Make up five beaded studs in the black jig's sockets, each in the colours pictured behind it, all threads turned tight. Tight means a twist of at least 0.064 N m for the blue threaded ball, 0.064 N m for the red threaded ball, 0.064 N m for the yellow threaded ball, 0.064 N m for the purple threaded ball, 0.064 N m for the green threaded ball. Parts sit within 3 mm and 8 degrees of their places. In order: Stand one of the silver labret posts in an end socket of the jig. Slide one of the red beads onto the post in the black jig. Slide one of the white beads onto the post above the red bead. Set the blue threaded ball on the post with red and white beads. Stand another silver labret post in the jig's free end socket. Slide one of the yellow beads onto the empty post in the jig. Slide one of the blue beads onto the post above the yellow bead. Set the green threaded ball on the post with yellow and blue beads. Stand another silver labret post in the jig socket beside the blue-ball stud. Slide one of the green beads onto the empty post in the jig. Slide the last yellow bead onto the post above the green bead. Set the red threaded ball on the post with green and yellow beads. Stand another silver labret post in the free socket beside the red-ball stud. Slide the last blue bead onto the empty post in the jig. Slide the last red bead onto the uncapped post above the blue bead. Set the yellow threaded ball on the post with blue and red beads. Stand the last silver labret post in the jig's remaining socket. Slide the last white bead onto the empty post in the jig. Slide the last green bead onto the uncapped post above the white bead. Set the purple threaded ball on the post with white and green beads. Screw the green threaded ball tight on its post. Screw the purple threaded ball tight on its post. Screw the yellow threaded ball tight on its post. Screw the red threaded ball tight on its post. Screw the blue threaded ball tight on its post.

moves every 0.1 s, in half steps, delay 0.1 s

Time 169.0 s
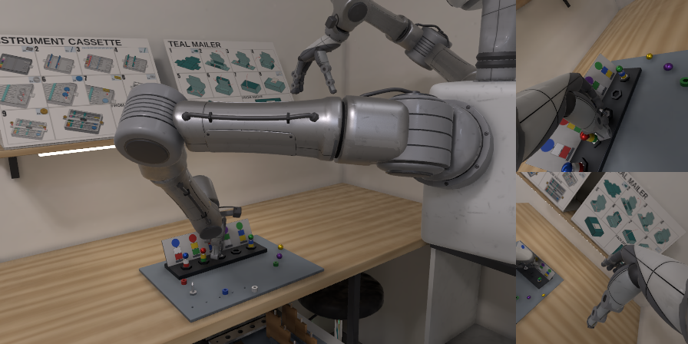C513 R536516545500600500427500568104t509490633i525612635m507613635r489613631e626489573 L470621511501600507494507400010t517468622i518430623m507453580r489457571e461522410

L506454474500492500500
L512466438498482501500
L517482413497474500500
L519492401497472500500
L519498401497472500500e508508417
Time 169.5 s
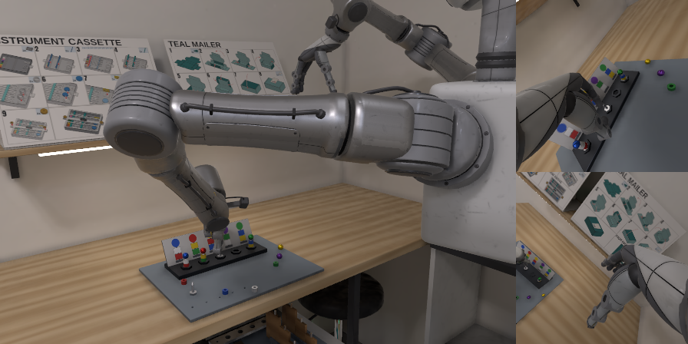C513 R537516545500600500427500568104t509490633i525612635m507613635r489613631e626489573 L472613500500600506506506400010t517468622i518430623m507453580r489457571e461518397

L518500404494472499500
L518502407494472499500
L519506406496472498500
L517512422496478498500
L508522453497488500500
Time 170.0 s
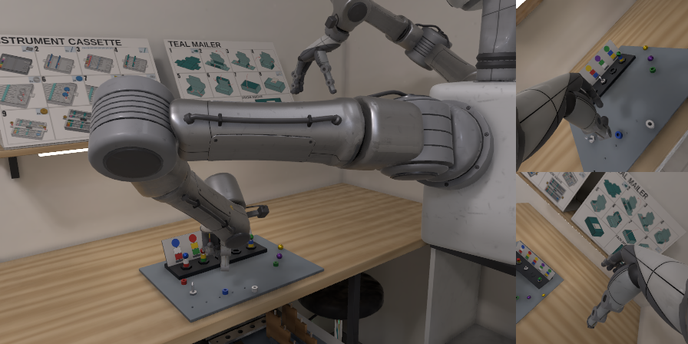C513 R536516545500600500427500568104t509490633i525612635m507613635r489613631e626489573 L477613474499600503532503405010t517468622i518430623m507453580r489457571e464521373

L503522481497494500500
L502512496
hold
hold
hold
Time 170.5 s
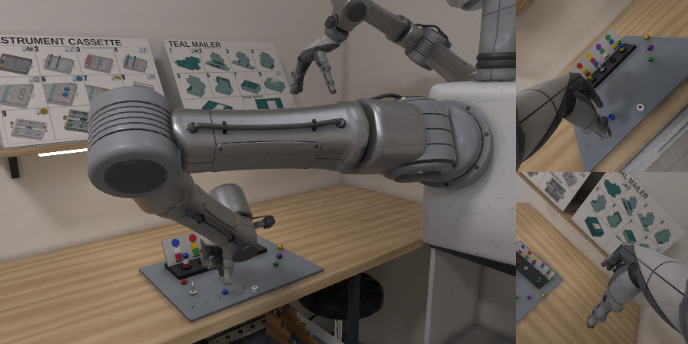C513 R536516545500600500427500568104t509490633i525612635m507613635r489613631e626489573 L477617468499600502538502407010t517468622i518430623m507453580r489457571e465523369

L503510498
L504522499
L503530500
L501530502e495522513
L503526500e495520511
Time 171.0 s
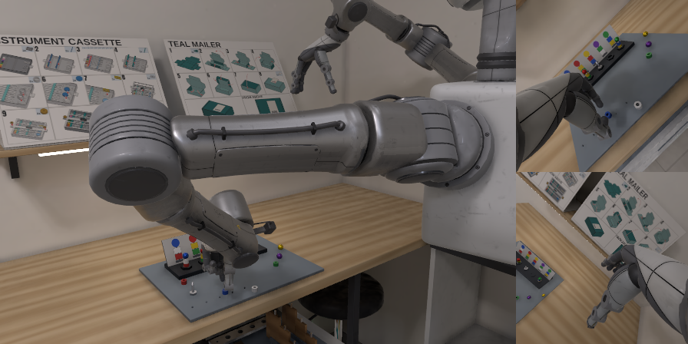C513 R536516545500600500427500568104t509490633i525612635m507613635r489613631e626489573 L478621468499600501538502407010t517468622i518430623m507453580r489457571e465526370

L502520499e497518507
L503512498e496510505
L503506500e497508507
L503502500e497502507
hold
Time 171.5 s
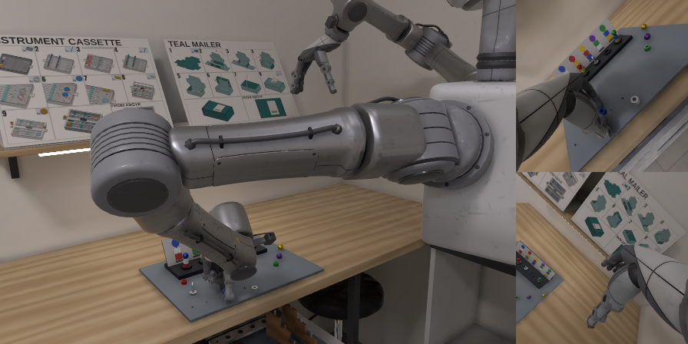C513 R536516545500600500427500568104t509490633i525612635m507613635r489613631e626489573 L478626468499600502538502407010t517468622i518430623m507453580r489457571e464530372

hold
Lt500500501
Li500500501
Lt500496501i500504501
hold
Lt501495500i500505500
Lt501494500i501505500
